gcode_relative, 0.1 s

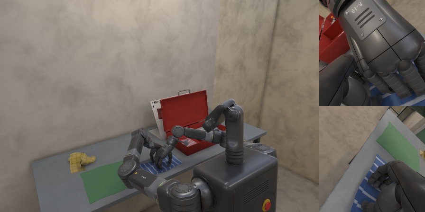R 507 -9 16, 0 0 -100, -1 100 0, 36, tips 15 21 124, 21 73 125, 4 72 125, -13 73 121, -28 74 109. L 596 -10 16, 0 0 -100, -1 100 0, 36, tips 15 -21 124, 21 -72 125, 4 -72 125, -12 -72 122, -28 -74 109. Base. Camera -380 598 782, 79 -51 -34, -55 -84 -1

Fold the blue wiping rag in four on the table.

T1 G91 G1 X0.0 Y0.0 Z0.0 A0.0 B0.0 C0.0 S27.1
T1 M100 (middle) 0.0 -2.1 0.0
T1 M100 (little) -0.1 -1.3 0.0
T2 G91 G1 X0.0 Y0.0 Z0.0 A0.0 B0.0 C0.0 S27.2
T2 M100 (middle) 0.0 1.0 0.0
T2 M100 (ring) 0.0 1.3 0.0
T2 M100 (little) -0.1 1.2 0.0
